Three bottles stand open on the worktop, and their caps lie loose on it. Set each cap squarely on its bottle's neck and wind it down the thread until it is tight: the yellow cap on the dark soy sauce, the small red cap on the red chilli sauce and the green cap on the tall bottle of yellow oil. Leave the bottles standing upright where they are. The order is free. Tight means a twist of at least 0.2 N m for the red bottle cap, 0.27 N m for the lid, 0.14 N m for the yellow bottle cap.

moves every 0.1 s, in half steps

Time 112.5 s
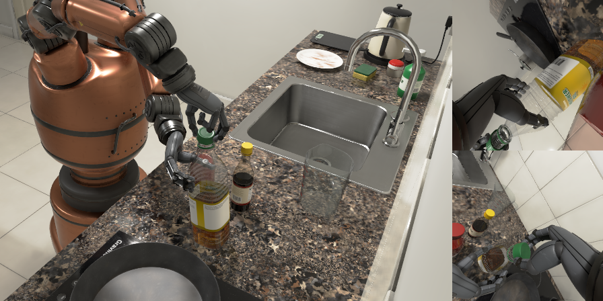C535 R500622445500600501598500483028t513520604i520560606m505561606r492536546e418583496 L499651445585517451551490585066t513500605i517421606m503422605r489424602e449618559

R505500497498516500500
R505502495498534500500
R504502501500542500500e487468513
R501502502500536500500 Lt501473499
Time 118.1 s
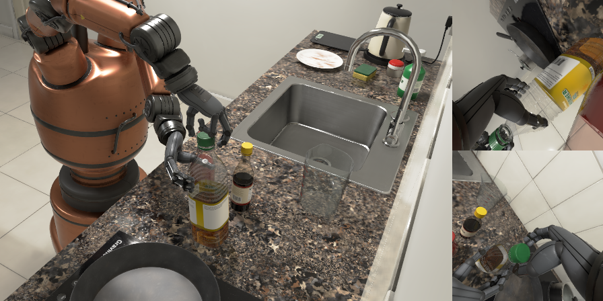C535 R501623444500600500597500474051t513507604i520571605m505571606r492534555e417581496 L499651445585517451551490585066t512500605i517421606m503421605r489424602e449617559

R498502500500480500500
R498498501500496500500
hold
hold
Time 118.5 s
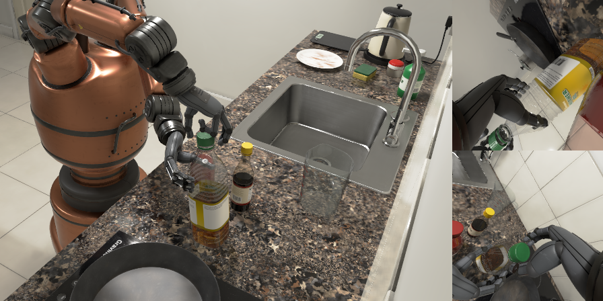C535 R501624444500600500599500483051t513507604i520571605m505571606r492534555e418584495 L499651445585517451551490585066t512500605i517421606m503421605r489424602e449617558

hold
hold
R500500502 Lt503474499i500514500m500508500r501505501
Rt500507501i500494500m500494500
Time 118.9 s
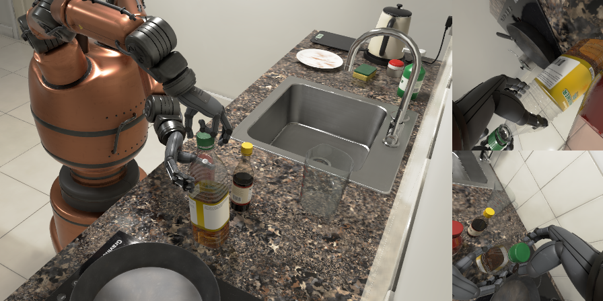C535 R501624444500600500599500483051t513507604i520571605m505571606r492534555e418584495 L499651445585517451551490585066t512500605i517421606m503421605r489424602e449617558

Rt500513501i500488500m500488500
Rt500512500i500488500m500487500
Rt500509500i500494500m500494500 Lt503473499m500507500r501503500
Rt500501499m500499499
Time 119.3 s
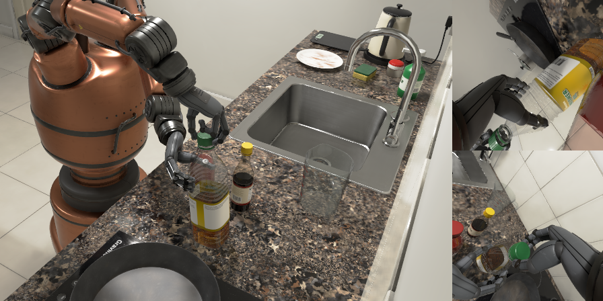C535 R501624444500600500598500483032t513516605i520561606m505560606r492534555e418584495 L499651445585517451551490585066t512500605i517421606m503422606r489424603e449617559

Rt500512497i499494498m500496498r500500499
Rt501522493i498488497m500491496r500500497
R500498502t502529490i498485496m500487495
R500498502500506500500
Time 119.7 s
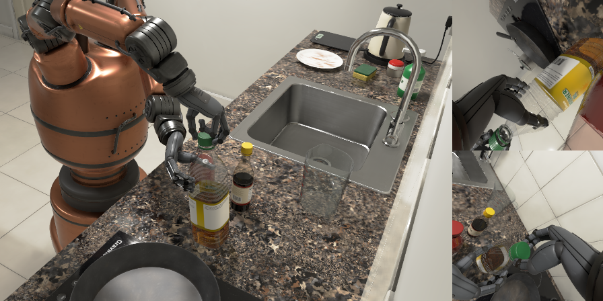C535 R501624444500600500598500483029t513518604i520561605m505559605r492534553e418584495 L499651445585517451551490585066t513500605i517421606m503422606r490424603e449617559

R500498502500538500500i499484496r500500498
R500498502500574500500t502524492i499485496m499488496r500500498
R499498504500592500500t504519495i499488497m499490497r500500498
R500498502500596500500t505522494i498487497m499489497r500500498
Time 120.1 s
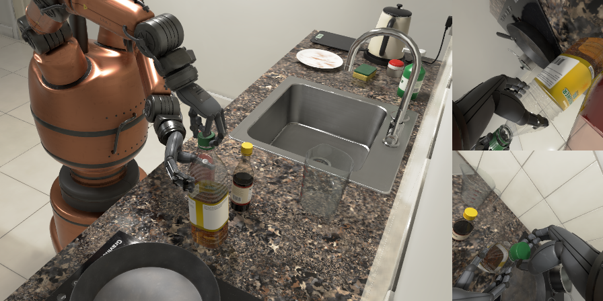C535 R501624444500600500581500441029t510518604i521560605m505559605r492534550e417573502 L499651445585517451551490585066t513500605i517421606m503422606r490424603e449617559

R500498500500596500500t506525492i497486496m500488496r500500498
R500496500500596500500t506528491i497485496m500487495r500500498
R500496500498596500500r500501498
R501496502498590500500t504522494i499488497m499490496 Lt501473499
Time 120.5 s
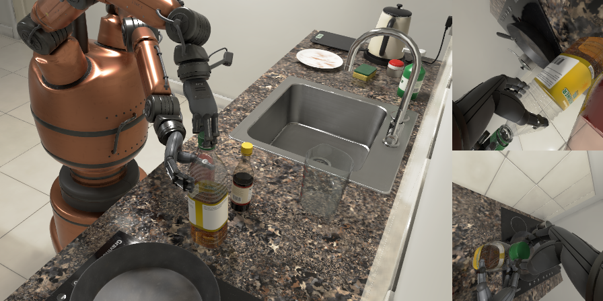C535 R500624444500600501532501405029t512518604i520560605m506558605r492534548e430572512 L499651445585517451551490585066t513500605i517421606m503422606r490424603e449618558

R501494504498558500500t501507499i500496499m499497499r500500501
Rt499499500i500501500m500501500
Rt500497500i500503500m500503500
Rt500495500i500505500m500505500
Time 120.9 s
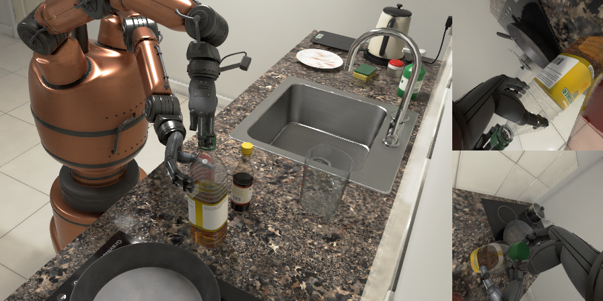C535 R500624444500600500498500400033t512516605i521562605m505560605r492534549e436577514 L499651445585517451551490585066t513500605i517421605m502422606r490424603e449617559

Rt501489500i499511500m500512500r500499503
R502500500t501491500i499507500m500510500r500499505
Rt501495500m500506500
Rr500500503
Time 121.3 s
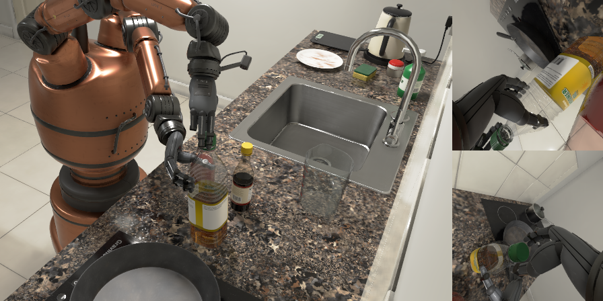C535 R501624444500600500499500400051t513507605i520571605m505571605r492533553e437578514 L499651445585517451551490585066t512500605i517421605m502422606r490424603e449617559

Rt500501500r500500502
hold
hold
hold
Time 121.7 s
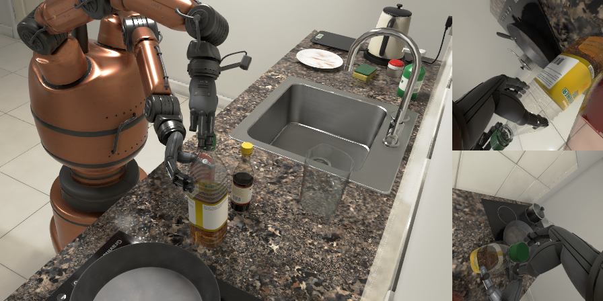C535 R501624444500600500499500400050t513508605i520570605m505571605r492533555e437578514 L499651445585517451551490585066t512500605i517421605m502422606r490424603e449617559

hold
R500500500500494500500 Lt500474499m501507500r500504500
R500500500500462500500
R500500500500426502500
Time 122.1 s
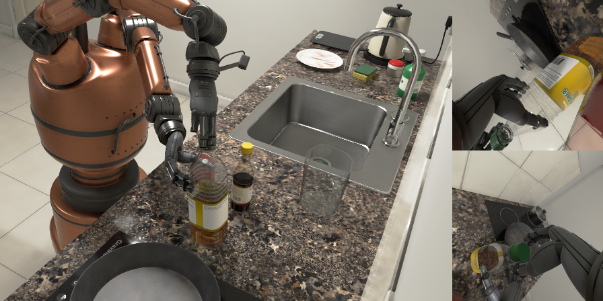C535 R501624444500600500510500401050t513508605i520570605m505571605r492533555e434575514 L499651445585517451551490585066t512500605i517421605m503422606r489424603e449617559

R496498499500408502500e423464461
R498500500502404500500
R500500498502406500500
R500498500500406500500
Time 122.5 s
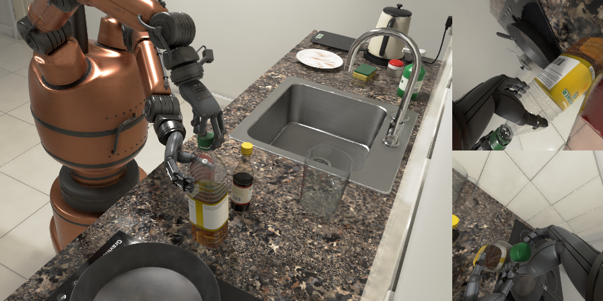C535 R501624444499600500571501430050t513508605i520570605m505571605r492533555e419572504 L499651445585517451551490585066t511500605i517421606m503422606r489424602e449617559

R498500500500404500500
R496500499500410500500
R499502498500444500500
R500502500500478500500
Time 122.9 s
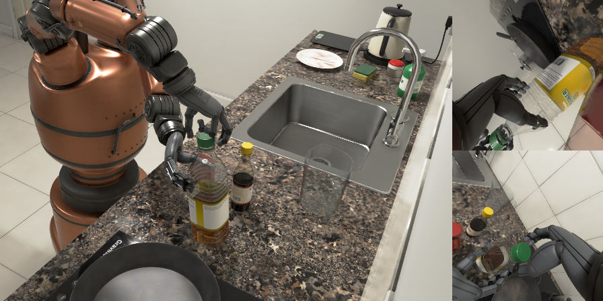C535 R501624444500600500598500479050t513508605i520570605m505571605r492533555e418583495 L499651445585517451551490585066t511500605i517421606m503422606r489424602e449617559

hold
R498498501 Lt503474499
hold
R500500498
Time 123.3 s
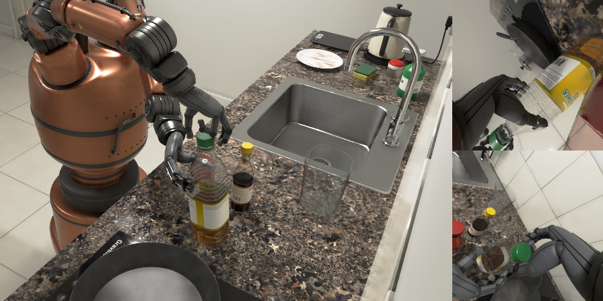C535 R501624444500600500599500483050t513508605i520570605m505571605r492533555e418584495 L499651445585517451551490585066t511500605i517421606m503422606r489424602e449617559

Rt500506500i500494500m500494500
R500498498t500512500i500488500m500488500
Rt500512500i500488500m500488500
R500500500t500501500i500499500m500498500
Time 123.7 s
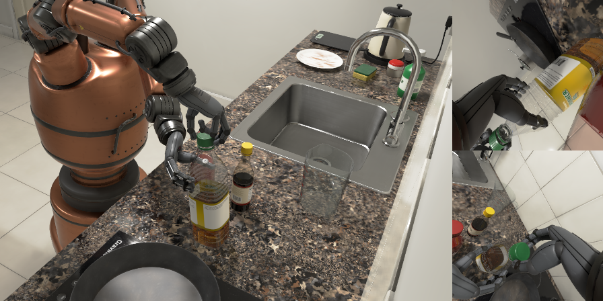C535 R501624444500600500599500483033t513516605i520562606m505561605r492533555e419584495 L499651445585517451551490585066t511500605i517421606m503422606r489424602e449617559

Rt500507499i500497499m500498499
Rt501518495i499492498m500494497r500500498
Rt503528491i499486496m499488495
Rr500500497
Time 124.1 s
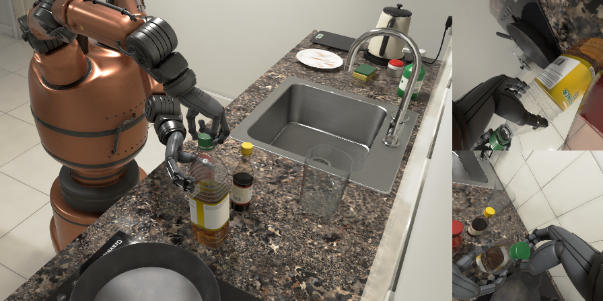C535 R501624444500600500599500483029t513519604i520562605m505560604r492533554e419584495 L499651445585517451551490585066t512500605i517421606m503422606r489424602e449617559

R500498502500506500500t502526491i498484496m500487496
R500498502500540500500r500500498
R500498502500574500500r500500498
R500498502500592498500t504526492r500500498
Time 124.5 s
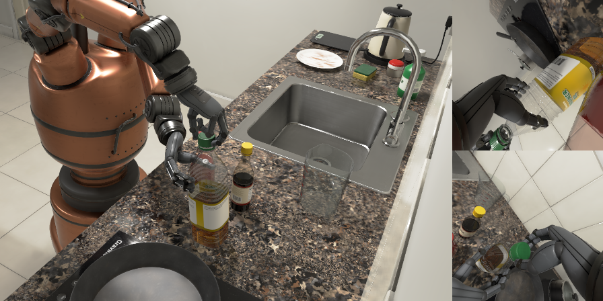C535 R501624444499600500590501456029t511519604i520561605m506559605r492533551e417577499 L499651445585517451551490585066t512500605i517421606m503422606r489424602e449617559

R500498502500596498500
R500498500498596500500t506526491r500500498
R500498500498596500500
R502496500500596500500
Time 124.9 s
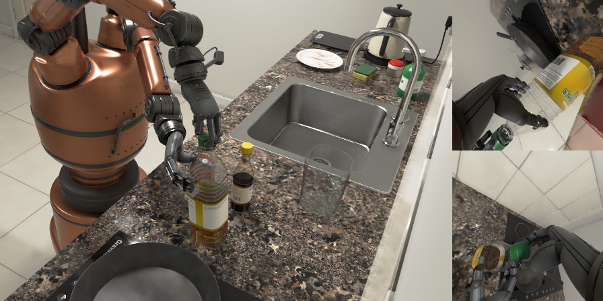C535 R501625444500600500548500413029t511519604i520561605m506559605r492533549e426571510 L499651445585517451551490585066t512500605i517421605m503422606r489424602e449618559

R502496500500590500500t504521495i499489498m499491497r500501499
R501496502498558500500t501507499i500496499m500497499r500501500
Rt499499500i500501500m500501500r500500501 Lt503474499m500508500
Rt500497500i500503500m500503500
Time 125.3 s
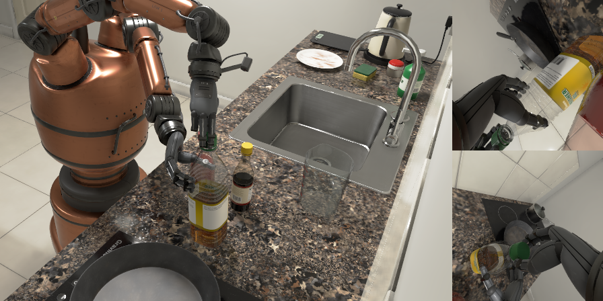C535 R501624444500600500498500400031t511518604i520562605m506560605r492534549e437579514 L499651445585517451551490585066t512500605i517421605m503422606r489424602e449617559

R498496500t500495500i499505500m500505500
Rt501489500i500511500m500511500r500500503
Rt501490500i500507500m500508500r500500504
Rt501494500r500500504
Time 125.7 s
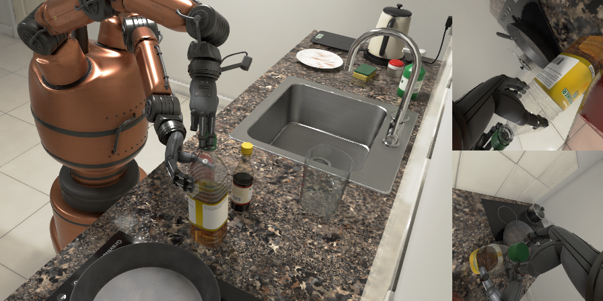C535 R501624444500600500499500400046t511510604i520569605m506568605r492534551e437579514 L499651445585517451551490585066t512500605i517421605m503422606r489424602e449617559

Rt501499500r500500503
Rt501501500r500500502
hold
Rr500500501
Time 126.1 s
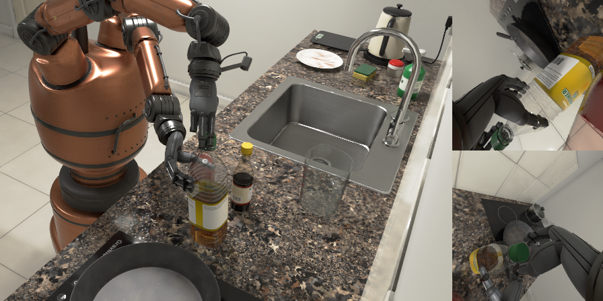C535 R501624444500600500499500400051t512507604i520571605m506570605r492533554e437579514 L499651445585517451551490585066t512500605i517421605m503422606r489424602e449617559

hold
hold
R500500500500494500500
R500500500500464500500
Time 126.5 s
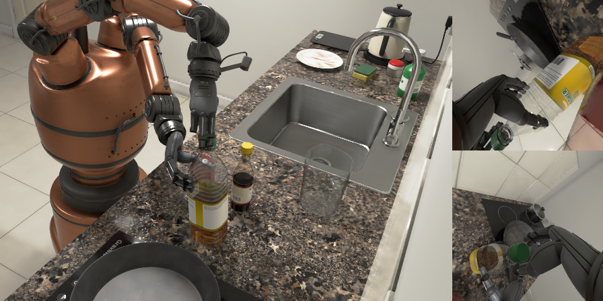C535 R501624444500600500500500400050t513508604i520571605m506570605r492533555e437578514 L499651445585517451551490585066t512500605i517421605m503422606r489424602e449617559

R498498500500430500500
R496498499500414500500e424458465
R498500500500410500500
R500500500500410502500
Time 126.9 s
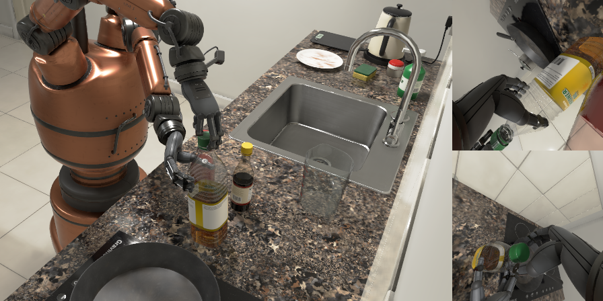C535 R501624444500600500555500416050t513508604i520571605m506570605r492533555e423571508 L499651445585517451551490585066t512500605i517421605m503422606r489424602e449617559

R500500500500412502500
R500500500500412500500
R498502500500416500500
R499500498500446500500
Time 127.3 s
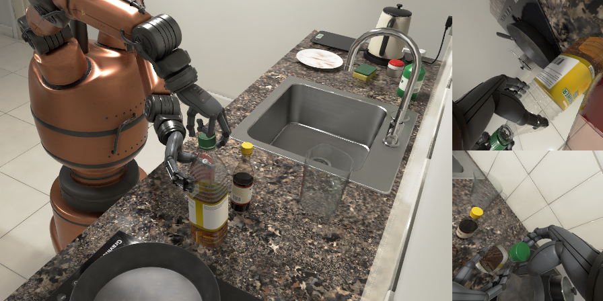C535 R501624444500600500594500466050t513508604i520571605m506570605r492533555e416579497 L499651445585517451551490585066t513500605i517421605m503422606r489424602e449617559

hold
R500500502500496500500
hold
hold
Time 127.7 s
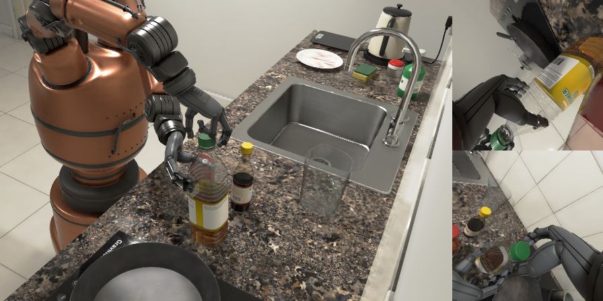C535 R501624444500600500597500475050t513508604i520571605m506570605r492533555e417581496 L499651445585517451551490585066t513500605i517421605m503422606r489424602e449617559

R501498502 Lt501474499m500507500
R503498505t500506500i500494500m500494500
Rt500512500i500488500m500488500
Rt500512500i500488500m500488500
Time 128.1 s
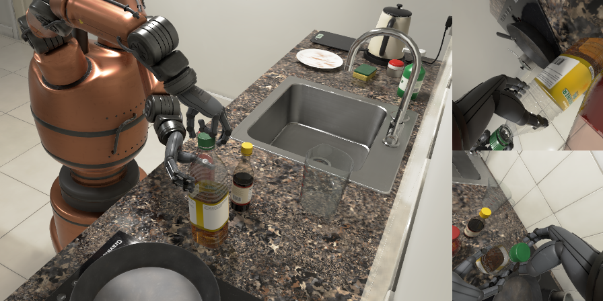C535 R501624444500600500597500474041t513512605i520566605m506565605r492533555e417581496 L499651445585517451551490585066t512500605i517421605m503422606r489424602e449617559

R500500500t500501500i500498500m500499500
Rt500504499i500499499m500499499
Rt501511498i499496499m499496498r500500498
Rt501517496i499493498m499493497
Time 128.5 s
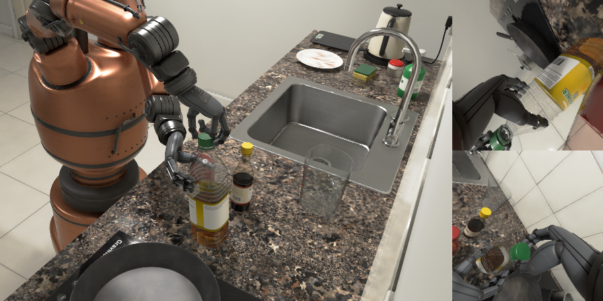C535 R501624444500600500597500474033t513516604i520562605m506561605r492533555e417581496 L499651445585517451551490585066t512500605i517421605m503422606r489424602e449618559

Rt501515497i499493499r500500497
Rt501516496i499491498m500492498
Rr500500498
Rr500500498
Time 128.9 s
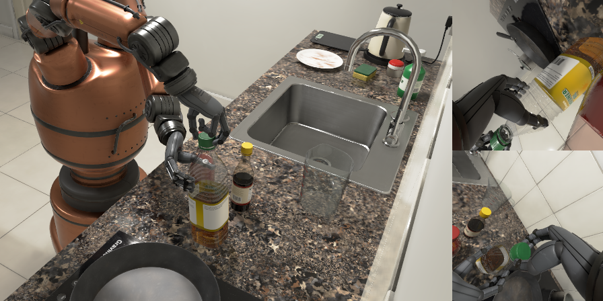C535 R501624444500600500597500474030t512518604i520561605m505560605r492534552e417581496 L499651445585517451551490585066t512500605i517421605m503422606r489424602e449618559

R500498500500506500500t502520495i499489498m500490497r500500498
R500498500500532500500t504533487i498482495m499484494r500500498
R500498502500558500500t505540481i498478493m499480491r500501498
R499498504500572500500
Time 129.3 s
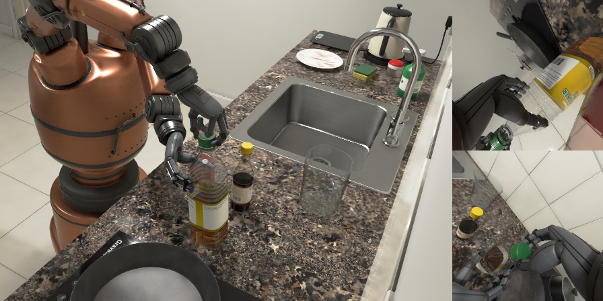C535 R501624444500600500591500459029t512518604i520560605m505559605r492534550e417576499 L499651445585517451551490585066t512500605i517421605m503422606r489424602e449617559

R500498502500574500500t507541480i497477492m500479491r500501498
R500496500500564500500
R500496500500554500500t507537483i497480493m500481492r499501499
R500496502500548500500t506533487i498482495m499483494 Lt500474499r501504501
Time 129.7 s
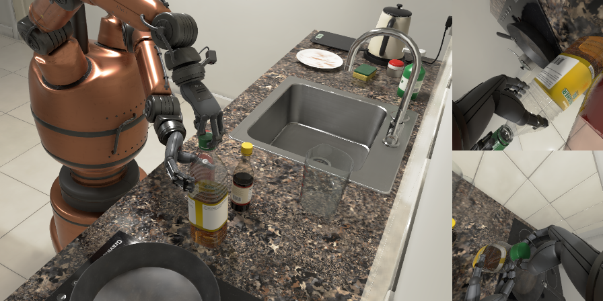C535 R501625444500600500558500418028t511519604i520560605m506559605r492535548e423570508 L499651445585517451551490585066t512500605i517421605m503422606r489424602e449617559

R500496502500544500500t505529490i499484496m499485495r500501499
R500496502500528500500t505527491i498486496m499486495r500501499
Rt505524492i498486496m500487495
R498496501500502500500t504521494i498487497m500488496 Lr501502500
